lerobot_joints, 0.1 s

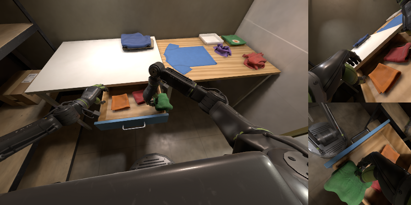R joints 57 16 -59 79 71 -97 -54, 458 -66 779, 0 -38 -93, -32 88 -36, 4, tips 19 39 124, 22 59 126, 4 56 125, -13 51 122, -27 53 109. L joints 38 69 -63 121 -1 -32 74, 503 222 846, 50 -18 -85, -80 28 -53, 50, tips 15 -14 124, 21 -79 125, 4 -79 126, -13 -80 122, -28 -82 109. Torso joints 356. Base. Head -8 55. Camera 94 -8 1314, 57 -8 -82, -14 -99 0
{"right_j1.pos": 56.6, "right_j2.pos": 16.3, "right_j3.pos": -58.7, "right_j4.pos": 78.5, "right_j5.pos": 71.1, "right_j6.pos": -97.5, "right_j7.pos": -53.9, "right_grip.pos": 4, "right_thumb_x.pos": 19.2, "right_thumb_y.pos": 39.1, "right_thumb_z.pos": 123.5, "right_index_x.pos": 21.7, "right_index_y.pos": 59.3, "right_index_z.pos": 126.1, "right_middle_x.pos": 4.0, "right_middle_y.pos": 56.5, "right_middle_z.pos": 125.3, "right_ring_x.pos": -12.7, "right_ring_y.pos": 51.5, "right_ring_z.pos": 121.7, "right_little_x.pos": -27.3, "right_little_y.pos": 53.2, "right_little_z.pos": 109.4, "left_j1.pos": 38.4, "left_j2.pos": 68.8, "left_j3.pos": -63.1, "left_j4.pos": 121.1, "left_j5.pos": -1.4, "left_j6.pos": -31.8, "left_j7.pos": 73.6, "left_grip.pos": 52, "left_thumb_x.pos": 14.9, "left_thumb_y.pos": -13.9, "left_thumb_z.pos": 124.2, "left_index_x.pos": 20.9, "left_index_y.pos": -79.3, "left_index_z.pos": 125.1, "left_middle_x.pos": 3.9, "left_middle_y.pos": -79.2, "left_middle_z.pos": 125.7, "left_ring_x.pos": -12.8, "left_ring_y.pos": -79.6, "left_ring_z.pos": 121.7, "left_little_x.pos": -27.6, "left_little_y.pos": -81.7, "left_little_z.pos": 109.4, "t1.pos": 356.5, "forward.pos": 0.0, "left.pos": 0.0, "turn_left.pos": 0.0, "pan.pos": -8.0, "tilt.pos": 55.0}

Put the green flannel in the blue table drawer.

{"right_j1.pos": 56.2, "right_j2.pos": 14.1, "right_j3.pos": -59.6, "right_j4.pos": 76.5, "right_j5.pos": 69.9, "right_j6.pos": -96.1, "right_j7.pos": -53.9, "right_grip.pos": 0, "right_thumb_x.pos": 18.9, "right_thumb_y.pos": 66.2, "right_thumb_z.pos": 110.5, "right_index_x.pos": 20.1, "right_index_y.pos": 40.6, "right_index_z.pos": 118.7, "right_middle_x.pos": 4.6, "right_middle_y.pos": 47.8, "right_middle_z.pos": 121.3, "right_ring_x.pos": -12.7, "right_ring_y.pos": 50.5, "right_ring_z.pos": 121.7, "right_little_x.pos": -28.0, "right_little_y.pos": 53.4, "right_little_z.pos": 109.4, "left_j1.pos": 38.4, "left_j2.pos": 68.8, "left_j3.pos": -63.1, "left_j4.pos": 121.1, "left_j5.pos": -1.4, "left_j6.pos": -31.8, "left_j7.pos": 73.6, "left_grip.pos": 52, "left_thumb_x.pos": 15.1, "left_thumb_y.pos": -14.2, "left_thumb_z.pos": 124.2, "left_index_x.pos": 20.9, "left_index_y.pos": -78.6, "left_index_z.pos": 124.9, "left_middle_x.pos": 3.9, "left_middle_y.pos": -79.8, "left_middle_z.pos": 124.8, "left_ring_x.pos": -12.8, "left_ring_y.pos": -79.5, "left_ring_z.pos": 121.7, "left_little_x.pos": -27.5, "left_little_y.pos": -82.0, "left_little_z.pos": 109.4, "t1.pos": 356.4, "forward.pos": 0.1, "left.pos": 0.1, "turn_left.pos": 0.0, "pan.pos": -8.0, "tilt.pos": 55.0}
